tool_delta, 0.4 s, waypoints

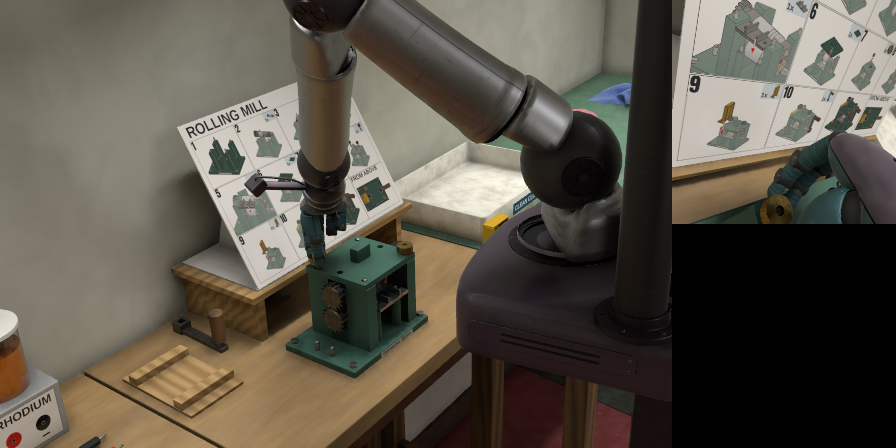R -72 642 1266, -1 100 0, -10 0 100, 18, tips 14 29 124, 24 63 126, 6 62 125, -10 43 56, -22 42 51. Camera 798, -3 42 91, 100 6 0

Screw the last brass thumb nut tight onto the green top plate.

R501500500500500619486t504516496i498491498m500496499r500500500l501499501
